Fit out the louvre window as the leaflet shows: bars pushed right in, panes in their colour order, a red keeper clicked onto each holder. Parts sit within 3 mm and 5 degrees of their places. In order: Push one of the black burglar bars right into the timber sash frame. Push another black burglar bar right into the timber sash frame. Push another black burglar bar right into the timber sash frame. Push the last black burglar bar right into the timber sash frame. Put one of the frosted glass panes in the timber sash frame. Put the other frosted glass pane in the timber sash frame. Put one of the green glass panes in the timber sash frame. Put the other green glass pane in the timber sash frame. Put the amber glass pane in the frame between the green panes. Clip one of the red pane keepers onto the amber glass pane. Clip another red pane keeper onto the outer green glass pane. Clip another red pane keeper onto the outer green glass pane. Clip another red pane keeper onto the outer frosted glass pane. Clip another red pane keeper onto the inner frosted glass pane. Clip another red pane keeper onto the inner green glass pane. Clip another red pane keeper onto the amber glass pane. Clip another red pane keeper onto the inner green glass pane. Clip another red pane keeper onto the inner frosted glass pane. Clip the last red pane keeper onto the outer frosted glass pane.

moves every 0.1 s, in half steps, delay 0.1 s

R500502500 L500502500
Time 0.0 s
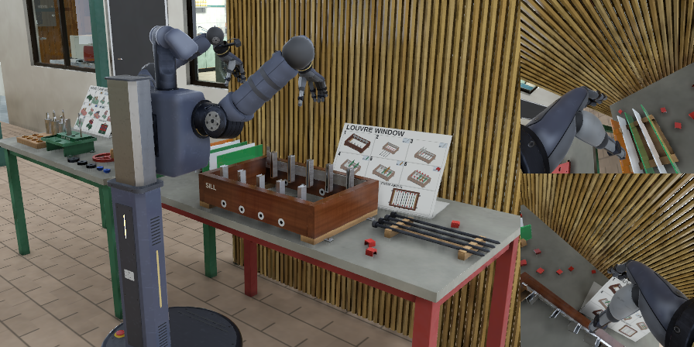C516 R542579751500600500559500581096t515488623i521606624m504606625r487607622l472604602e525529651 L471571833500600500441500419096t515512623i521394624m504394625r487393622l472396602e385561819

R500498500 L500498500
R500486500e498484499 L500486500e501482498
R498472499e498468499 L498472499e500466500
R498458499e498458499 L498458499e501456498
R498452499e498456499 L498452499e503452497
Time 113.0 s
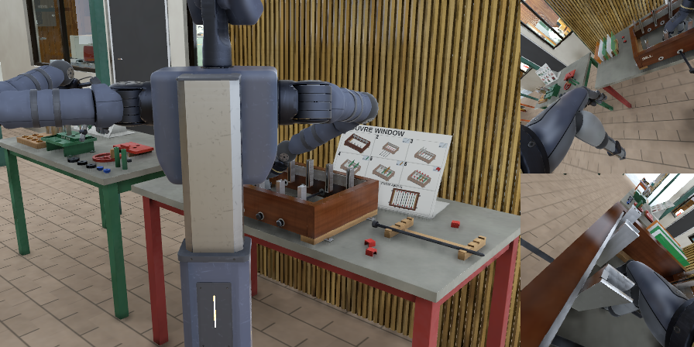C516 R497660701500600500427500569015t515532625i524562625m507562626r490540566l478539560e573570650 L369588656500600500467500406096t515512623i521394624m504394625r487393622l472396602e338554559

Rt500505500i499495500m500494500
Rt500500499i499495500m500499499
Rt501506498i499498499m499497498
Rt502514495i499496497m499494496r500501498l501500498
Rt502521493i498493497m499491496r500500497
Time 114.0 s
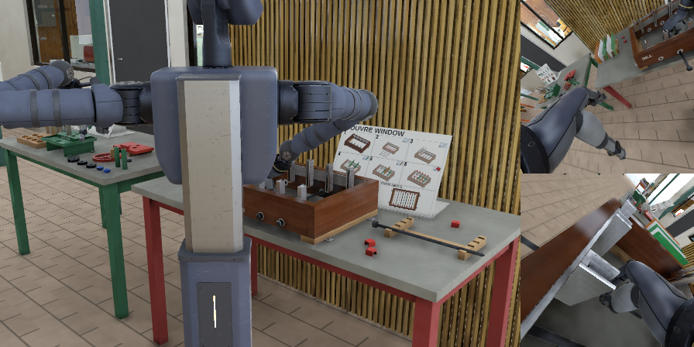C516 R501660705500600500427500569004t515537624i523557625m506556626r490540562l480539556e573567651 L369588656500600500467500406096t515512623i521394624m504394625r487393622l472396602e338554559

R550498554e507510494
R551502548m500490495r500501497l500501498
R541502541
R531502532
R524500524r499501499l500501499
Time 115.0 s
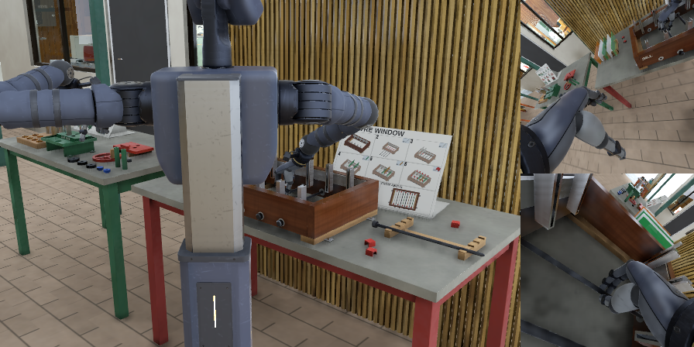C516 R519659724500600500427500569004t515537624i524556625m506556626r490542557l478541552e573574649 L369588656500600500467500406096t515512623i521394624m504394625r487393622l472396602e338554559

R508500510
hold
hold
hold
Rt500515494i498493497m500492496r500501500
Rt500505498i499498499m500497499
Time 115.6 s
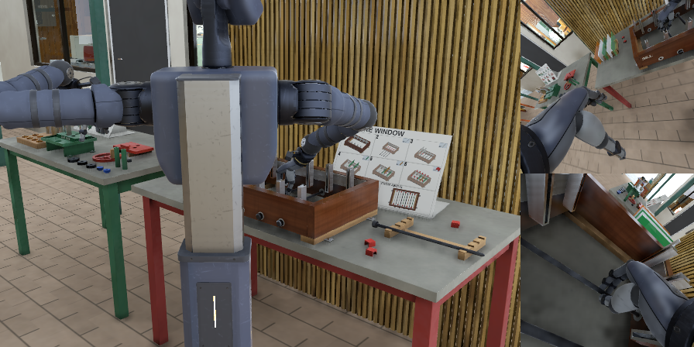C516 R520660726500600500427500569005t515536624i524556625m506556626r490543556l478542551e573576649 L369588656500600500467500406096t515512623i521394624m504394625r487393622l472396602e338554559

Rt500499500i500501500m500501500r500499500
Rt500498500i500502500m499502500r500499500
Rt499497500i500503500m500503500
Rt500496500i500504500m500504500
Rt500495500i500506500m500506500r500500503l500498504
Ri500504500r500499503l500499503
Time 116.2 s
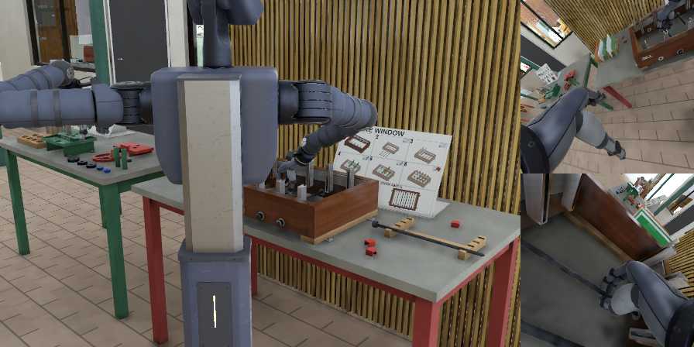C516 R521659726500600500427500569014t515532624i524561625m506561626r490542556l478542551e573575649 L369588657500600500467500406096t515512623i521394624m504394625r487393622l472396602e338554559

Rt500498500m500503499r500499507l501498505
Rl500500503
R500496500t500501500i500499500m500499500l500500503
R501466498r500500502l500500502
R503432497500502500500r500500502e523442497
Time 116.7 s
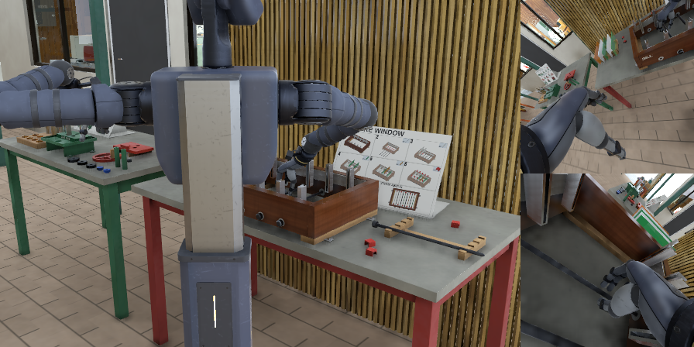C516 R521658726500600500427500569019t515529624i524563625m506564625r490541564l478540557e573575649 L369588657500600500467500406096t515512623i521394624m504394625r487393622l472396602e338554559

R514410489500506500500
R524406476500512500500r500500502l501500501
R542418457500520500500
R555436444500526500500
R567460432497530501500l500499501e562442432
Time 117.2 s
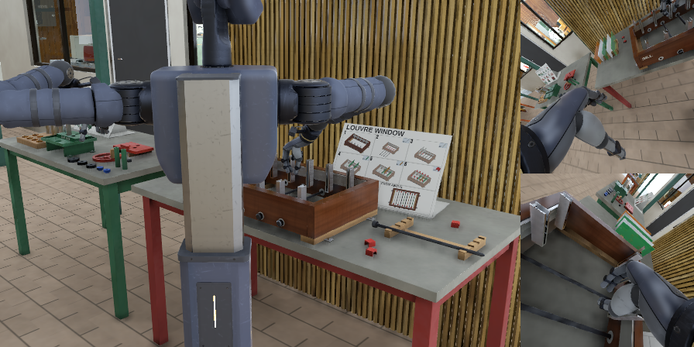C516 R528635719500600501436499577018t515530624i524563625m506563626r490541566l479540559e584557644 L369588656500600500467500406096t515512623i521394624m504394625r487393622l472396602e338553559

R572478425497534501500e564464419
R574490424498536499500e560484413
R575494422498536499500
R575496422499536502500
R575496422500536500500
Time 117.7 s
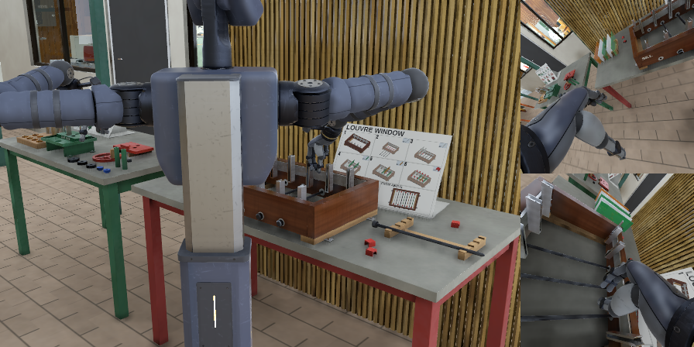C516 R547630699500600501463500593018t515530624i524563625m506563626r490540566l479539560e601550622 L369588656500600500467500406096t515512623i521394624m504394625r487393622l472396602e338554559

R575496422498536499500
R574494424498536499500
R574494424498536499500
R574496424498536499500
R575496422498536499500
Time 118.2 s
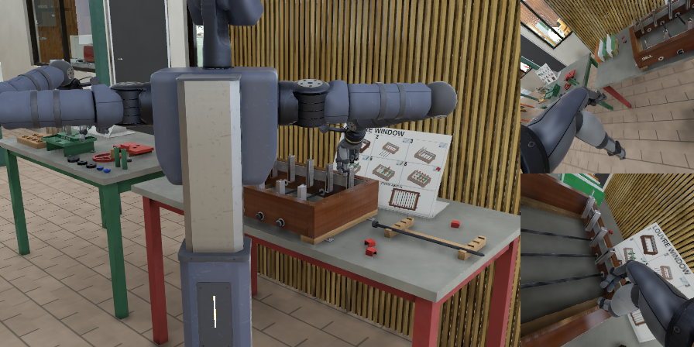C516 R568627678500600500497500600018t515530624i524563625m506563626r490540566l479539560e610556592 L369588656500600500467500406096t515512623i521394624m504394625r487393622l472396602e338554559

R575496422500536500500
R574496424500536500500
R574494424498536499500e476522394
R574494424498534499500e468526397
R574498424499534502500
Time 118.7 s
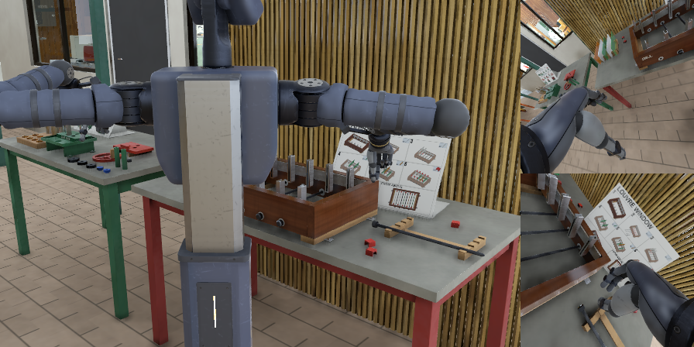C516 R589625658500600501531499595018t515530624i524563625m506563626r490540566l479539560e607562561 L369587656500600500467500406096t515512623i521394624m504394625r487393622l472396602e338554559

R575504422499536502500
R574510424498536499500
R570530429498534499500e462514439
R565550435498530499500e466520454
R555572448500524500500
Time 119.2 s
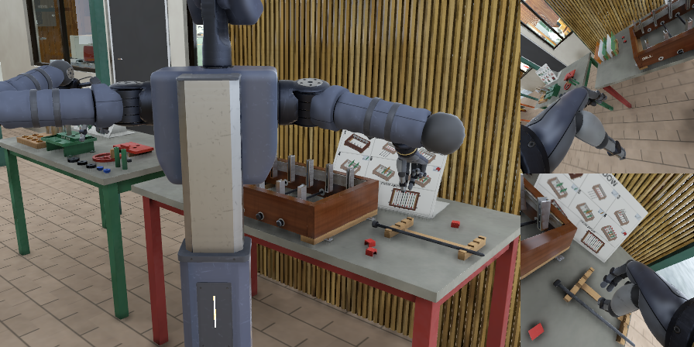C516 R608629637499600500559500580018t515530624i524563625m506563626r490540566l479539560e597566539 L369588656500600500467500406096t515512623i521394624m504394625r487393622l472396602e338553559

R540590461500518500500
R523596478499512497500e496528500
R511590490499506497500e499534511
R503556497e499522506
hold
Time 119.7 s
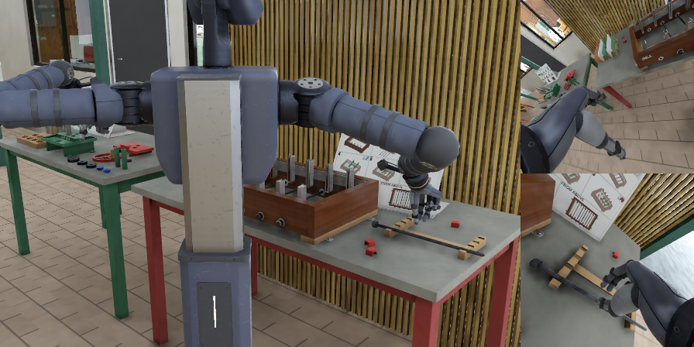C516 R616651630500600499569500573018t515530624i524563625m506563626r490540566l479539560e594573537 L369588656500600500467500406096t515512623i521394624m504394625r487393622l472396602e338553559

R498502499
hold
hold
hold
hold
R500522500
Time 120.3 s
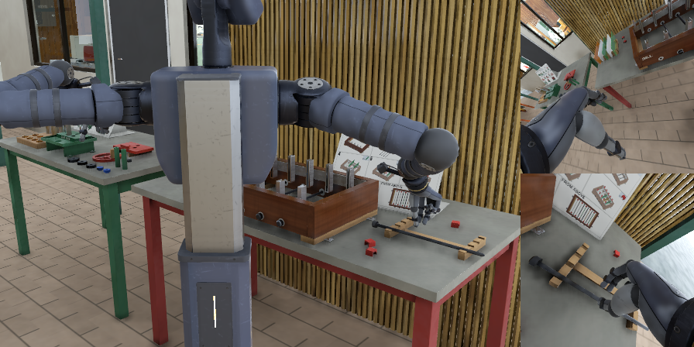C516 R616652630500600500569500573018t515530624i524563625m506563626r490540566l479539560e593574537 L369588656500600500467500406096t515512623i521394624m504394625r487393622l472396602e338553559

R500542500502500501500
R499542502
R500534500
R503530499500502500500e518484519
R500528500e535456534
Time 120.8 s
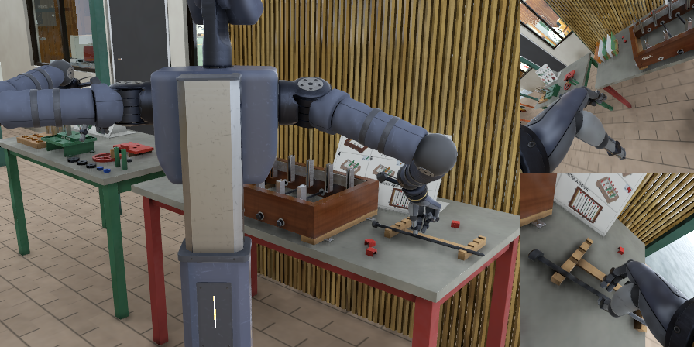C516 R616660630500600500569500573018t515530624i524563625m506563626r490540566l479539560e593578539 L369588656500600500467500406096t515512623i521394624m504394625r487393622l472396602e338553559

R497518501e527464528
Re509484509
R500502500
Rt500504500i500496500m500495500
Rt500505500m500494500
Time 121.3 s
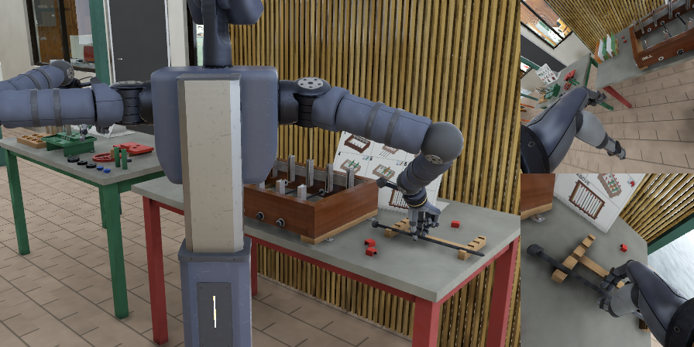C516 R616663630500600500569500572018t515530624i524563625m506563626r490540566l479539560e598572544 L369588657500600500467500406096t515512623i521394624m504394625r487393622l472396602e338553559

Rt500505500i500495500m500494500
Rt500505500i500495500m500494500
Rt500505500i500495500m500499499
Rt500500499i499495500
Rt500506498i499498499m500496498r500500499
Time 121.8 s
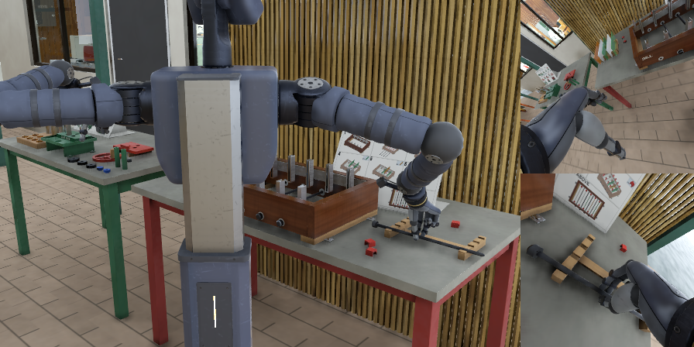C516 R616663630500600500569500572007t515535625i524557626m506557626r490540566l479539560e598572544 L369588656500600500467500406096t515512623i521394624m504394625r487393622l472396602e338553559

Rt501511496i498495497m500492497r500500497l500501498
Rt502517495i498494497m500491497l501500497
Rm500493497r500500497l501501497
Rm499493497r500500497l501501497
Rt501515495r500500497
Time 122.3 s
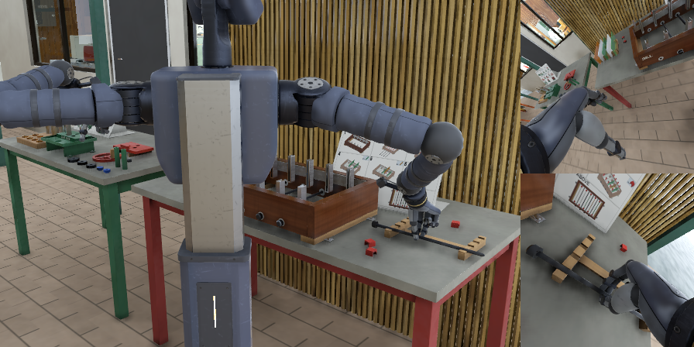C516 R616663630500600500569500572005t515536624i523556625m507556625r490540563l479539557e598572544 L369588656500600500467500406096t515512623i521394624m504394625r487393622l472396602e338553559

Rr500500497l500500498
R500498500r500500497l500500498
R500466500
R500428500r500501497l500501498
R495402502500498500500e493446472
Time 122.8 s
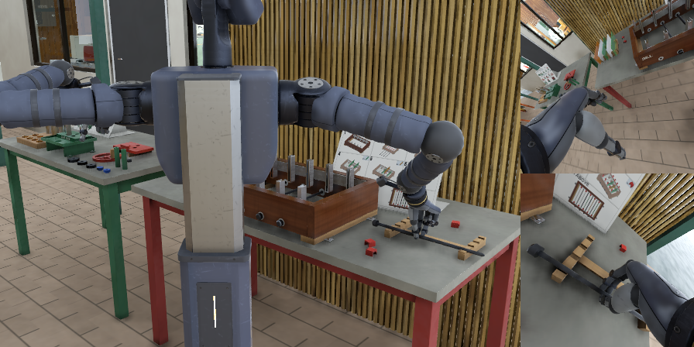C516 R616660630500600500569500572005t515536624i523557625m506556626r491540559l479540553e598570543 L370588657500600500467500406096t515512623i521394624m504394625r487393622l472396602e338553559

R488392508e488456473
R476394518500494500500r499501499l500501499
R461404526500492500500
R444420540500488500500
R428436551499484502500
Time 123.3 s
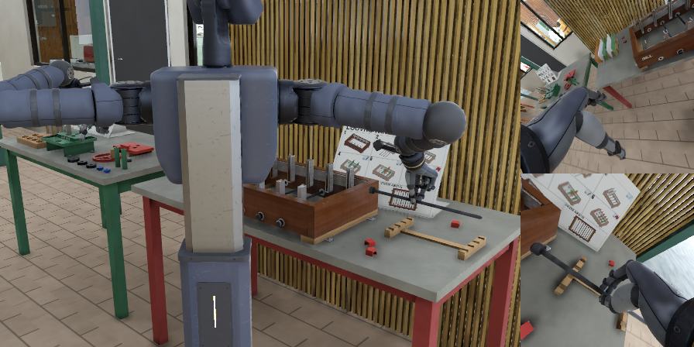C516 R611633633500600501567500575005t515536624i523557625m506556626r490542557l478542552e597559538 L369588656500600500467500406096t515512623i521394624m504394625r487393622l472396602e338553559

R419458557499480502500e527504547
R412476561500480500500
R409490564500480500500
R406496565500480500500
R406498565500480500500
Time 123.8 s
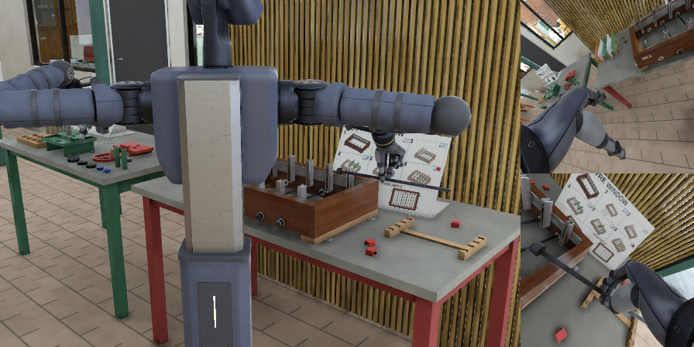C516 R589622648500600500553500585005t515536624i523557625m506556626r490542557l478542551e604558552 L369588656500600500467500406096t515512623i521394624m504394625r487393622l472396602e338553559

R406498565500478500500
R407500563500478500500
R407498563502480501500
R407498563502480501500
R407498563499480502500e488488627
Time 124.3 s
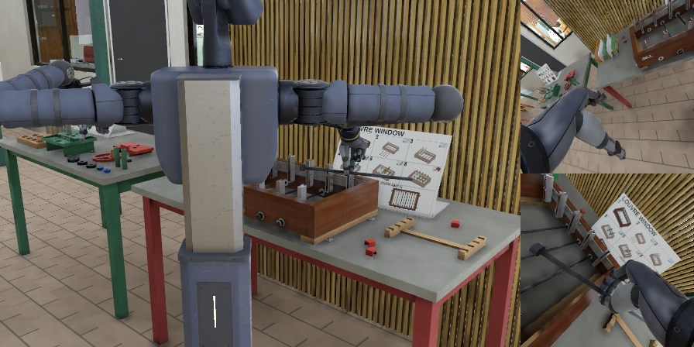C516 R564621665500600500535500594005t515536624i523557625m506556626r490542557l478542551e610556585 L369588656500600500467500406096t515512623i521394624m504394625r487393622l472396602e338553559

R407498563499480502500e475486625
R407498563500478500500e463484619
R403498557502478501500e459488609
R400496551502478501500e451490603
R398496541502476501500e446488594
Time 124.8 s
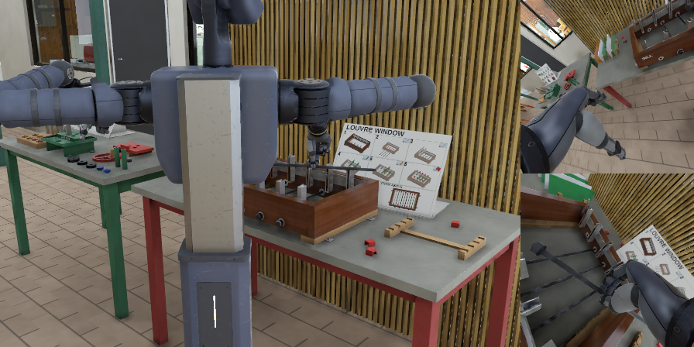C516 R538621682499600500516501599005t515536624i523557625m506556626r490542557l478542551e603553618 L369588657500600500467500406096t515512623i521394624m504394625r487393622l472396602e338553559

R395496533500474500500
R391496521500474500500
R389498511502474501500
R389498497502474501500e435496565
R389498487500472500500e428492561
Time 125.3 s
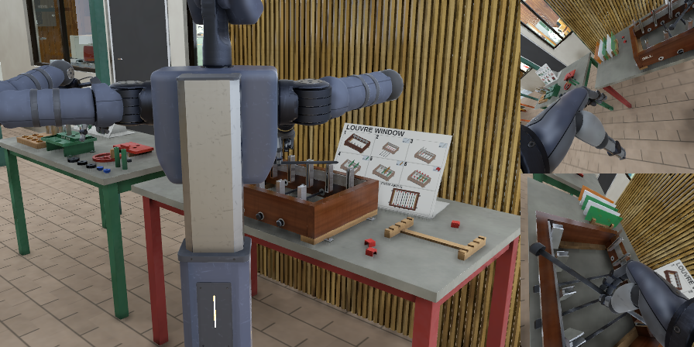C516 R509620690500600500492500600005t515536624i523557625m506556626r490542557l478542551e586553641 L369588657500600500467500406096t515512623i521394624m504394625r487393622l472396602e338553559

R391496478500472500500e431492554
R393496469501474503500e427498548
R395498460501474503500e427498544
R397498455500474500500
R397496455500474500500
